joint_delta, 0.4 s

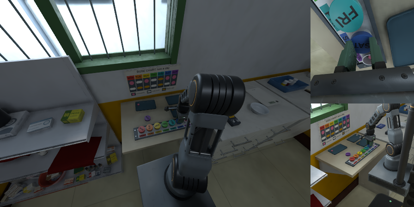R joints 26 13 129 0 38 -101, 365 -149 49, 0 0 -100, 96 -26 -1, 28. Torso joints 479. Base. Camera 17 142 648, 66 -21 -72, -30 -95 0

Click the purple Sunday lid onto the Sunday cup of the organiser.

R486491496500513514527 B500500500
